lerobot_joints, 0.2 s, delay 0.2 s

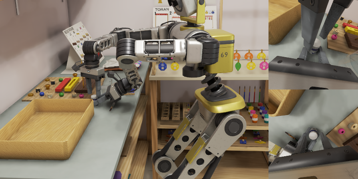R joints 84 26 -85 89 -96 92 21, 476 -89 62, 0 0 -100, 67 -74 0, 46. L joints 93 -9 -128 99 -156 79 129, 471 -88 16, 87 -14 -47, -16 -99 0, 31. Torso joints 317. Base. Camera 506 1539 591, -13 -94 -31, -99 14 -4
{"right_j1.pos": 83.9, "right_j2.pos": 25.8, "right_j3.pos": -85.3, "right_j4.pos": 88.6, "right_j5.pos": -95.6, "right_j6.pos": 92.2, "right_j7.pos": 20.6, "right_grip.pos": 42, "left_j1.pos": 93.5, "left_j2.pos": -9.2, "left_j3.pos": -128.3, "left_j4.pos": 99.3, "left_j5.pos": -155.6, "left_j6.pos": 79.5, "left_j7.pos": 128.6, "left_grip.pos": 28, "t1.pos": 317.3, "forward.pos": 0.0, "left.pos": 0.0, "turn_left.pos": 0.0}

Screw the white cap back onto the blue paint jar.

{"right_j1.pos": 84.3, "right_j2.pos": 25.9, "right_j3.pos": -86.5, "right_j4.pos": 88.8, "right_j5.pos": -95.4, "right_j6.pos": 91.0, "right_j7.pos": -22.3, "right_grip.pos": 42, "left_j1.pos": 93.5, "left_j2.pos": -9.2, "left_j3.pos": -128.3, "left_j4.pos": 99.3, "left_j5.pos": -155.6, "left_j6.pos": 79.5, "left_j7.pos": 128.6, "left_grip.pos": 0, "t1.pos": 317.3, "forward.pos": -0.2, "left.pos": 0.0, "turn_left.pos": 0.0}
